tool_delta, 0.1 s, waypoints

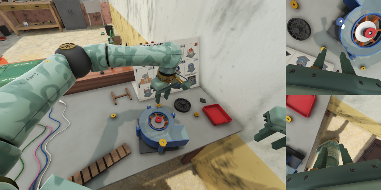R 390 351 138, 0 100 0, 84 0 -54, 34. L 88 382 346, 0 100 0, -85 0 -52, 39. Base. Head 15 46. Camera 526, 0 72 70, 100 0 0

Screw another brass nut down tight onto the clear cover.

R501500500500499499500 L466469551501500432500 B500500499 E497500
